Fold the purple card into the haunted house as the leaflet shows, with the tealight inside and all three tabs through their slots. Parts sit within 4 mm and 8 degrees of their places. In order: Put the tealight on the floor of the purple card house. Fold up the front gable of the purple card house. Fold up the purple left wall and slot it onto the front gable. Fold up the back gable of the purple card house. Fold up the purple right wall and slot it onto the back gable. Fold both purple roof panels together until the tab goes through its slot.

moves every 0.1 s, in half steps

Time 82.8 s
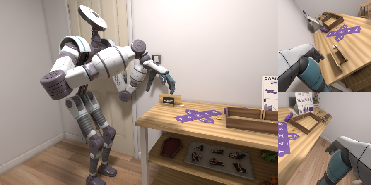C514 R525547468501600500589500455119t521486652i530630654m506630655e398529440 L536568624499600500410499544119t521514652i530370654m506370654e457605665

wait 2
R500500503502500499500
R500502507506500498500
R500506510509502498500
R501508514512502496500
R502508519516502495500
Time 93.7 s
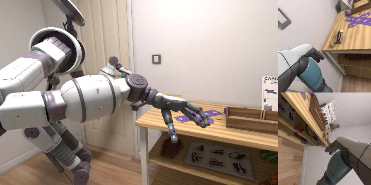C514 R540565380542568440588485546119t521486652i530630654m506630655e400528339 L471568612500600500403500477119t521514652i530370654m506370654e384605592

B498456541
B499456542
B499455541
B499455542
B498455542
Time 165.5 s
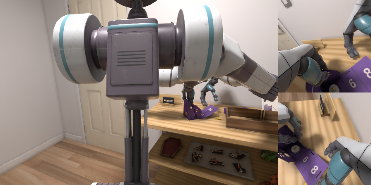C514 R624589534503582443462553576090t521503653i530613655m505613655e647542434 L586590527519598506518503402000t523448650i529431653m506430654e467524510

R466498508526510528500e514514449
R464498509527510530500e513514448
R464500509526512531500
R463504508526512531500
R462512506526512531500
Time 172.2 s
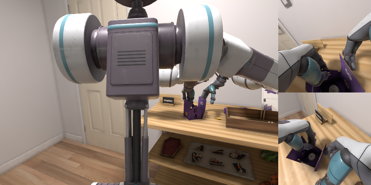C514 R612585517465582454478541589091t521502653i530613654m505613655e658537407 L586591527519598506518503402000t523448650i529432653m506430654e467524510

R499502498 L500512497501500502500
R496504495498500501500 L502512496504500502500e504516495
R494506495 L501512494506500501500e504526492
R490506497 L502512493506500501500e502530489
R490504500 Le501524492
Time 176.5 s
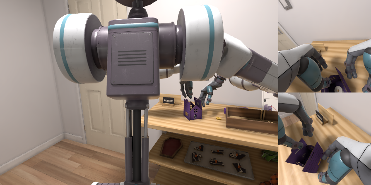C514 R609587519464581454478541588043t521525653i530589655m505589655e657540410 L583574527521598496514493401032t521468653i530415655m506416655e460522511

Rt500502500i500496500 L452490489468506484500
Rt500503500m500497500 L445498486464506482500
Rt500503499i500496499m500498499 L445502484466506481500
Rt501500500i500499500m500499500 L453510478470504480500
Rt500501500 L465522474477502482500
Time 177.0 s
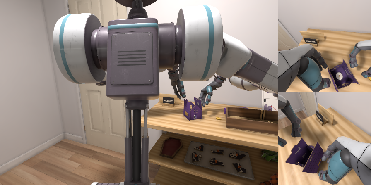C514 R609587519464581454478541589034t522531653i530584655m505585654e657540410 L570574521536587468506463407034t521469653i530415655m506415655e439531510

L481536464487498482500e449546478
L493546460495496484500e460546477
L500544463500496487500
L501532474501496492500
L502516489501498494500
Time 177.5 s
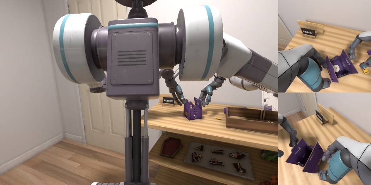C514 R609587519464581454478541589034t521531653i530585655m505585655e657540410 L569582513547582466505460408034t521469653i530415655m506415655e430541505

R500500500
hold
L500500500
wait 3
R499498498 L499500498
hold
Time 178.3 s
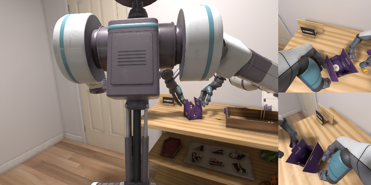C514 R609586519464581454478541588034t521531653i530585655m505585655e657540410 L569583513547582466504460409034t521469653i530415655m506415655e430542504

hold
hold
R489498498 L515502504
R479496498502500499500 L529502506
R480496497 L528502504
R490498497 L517500502
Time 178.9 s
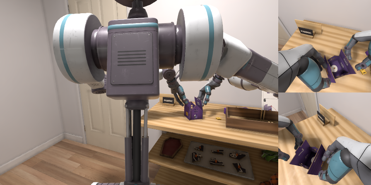C514 R606586519465582454478541589034t521531653i530585655m505585655e657540410 L572583514547581466504460409034t521469653i530415655m506415655e434543505

R496498498 L510498503
L511498502
R497498500 L514498502
R497500500i500501499 L516500501
L517500502
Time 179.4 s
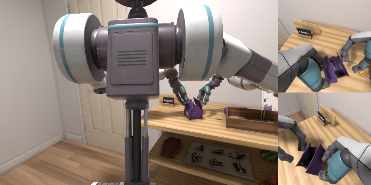C514 R605585518465582454478541589034t521531653i530585655m505585655e657540409 L576583514547582466504460409034t521469653i530415654m506415655e437543505

R497500500 L517502502
L514504502e514496502
R497500500 L514504502e512496503
Ri501501501 L514504502e511498502
R497502500 L514506502
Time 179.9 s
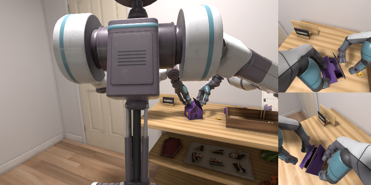C514 R605585518465582454478541589034t521531653i530585654m505585655e657540409 L580583515547582466504460409034t521469653i530415654m506415655e440542505

R496500501 L511504502
R493500500 L506504501
R492498499 Li500499501
R490498497
R489496498i500501500
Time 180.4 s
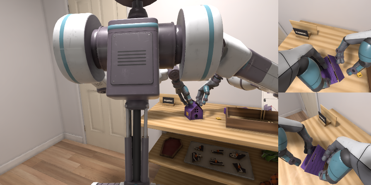C514 R603585518465582454478540589034t521531653i530585655m505585655e657540410 L581584515547582466504460408034t521469653i530416655m506415655e441542505

R486496498
R483496498
R483496498i500502501 Li500497501
R483498498
R485500496 Li500496501
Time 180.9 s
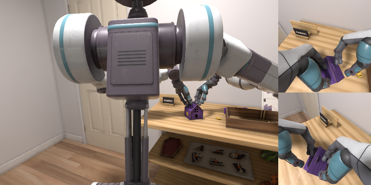C514 R600583518465582454479540589033t521531653i529584654m505585655e656540410 L581584515547582467504460408033t521470653i529417655m506415655e441542505

Ri501503501 Li500496500
Li501495500
R494504499i501504501 Li501494500
Ri501505501
Ri502505501 Li501494501
R497500500i502506501 L500500500
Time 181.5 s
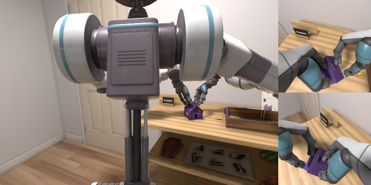C514 R600583518465582455479540589033t521531653i529583654m505585655e656540410 L581584515547582467504460408034t521470653i529416654m506415655e441543505

R502494499 L494494499i501494502
R513484500t500497500i501510501m500503500 L482486496501498502500t500504501i501489502m500495500
R527472500503500498500t500493500i501512500m500507500 L468474491502498503500t500508501i501486501m500492500
R546458501508504497500t500490500i499509499m500510500 L454460485505496504500t500511500i500491499m500489500
R559448498509506496500t500489500i499507499m500511500 L442450479508494507500t500511500i500494499m500489500e461468512
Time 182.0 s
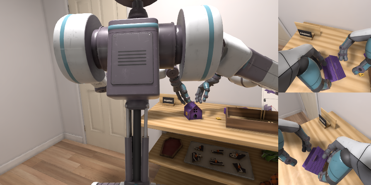C514 R604578518465583457480539590048t521525653i531596655m505591655e658537408 L575579514546583469506462408051t521476654i531402655m506407655e437541506

R568444497511508494500t500488500i499506500m500511500 L435448476509494508500t500512500i499494499m500489500e462462513
R570444497511508494500t500489500i500508500m500511500 L436448478508494511500t500510500i500494500m500491500e467462512
R560454497511506494500t500492500i500506500 L447458482507494510500e473470508
R544466499508504497500 L462468486505496506500i500498500m500497500
R524482499 L478482491
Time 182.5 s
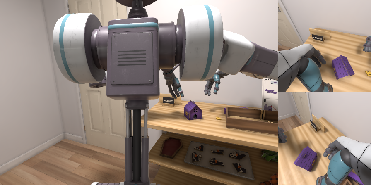C514 R620566517467588466486531594074t521511653i530605655m505605655e663525400 L561568509543588478514469406073t521489653i530395655m506395655e429533508

L490492497500500503500
hold
hold
hold
R500500500
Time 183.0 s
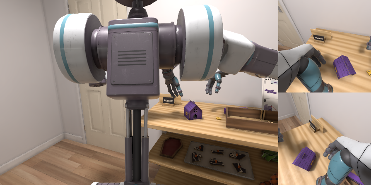C514 R621565518467588466487531594074t521511653i530605655m505606655e664525400 L560567509542588478514469406074t521489653i530395655m506395655e428532508

hold
hold
hold
hold
hold
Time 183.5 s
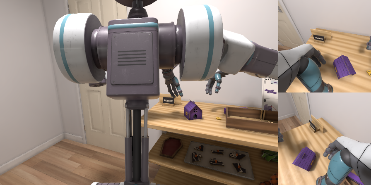C514 R621565518467588466487531594074t521511653i530605655m505606655e664525400 L560567509542588478514469406074t521489653i530395655m506395655e428532508

hold
hold
hold
hold
hold
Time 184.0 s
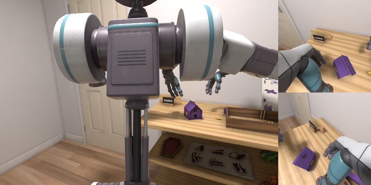C514 R621565518467588466487531594074t521511653i530605655m505606655e664525400 L560567509542588478514469406074t521489653i530395655m506395655e428532508

done
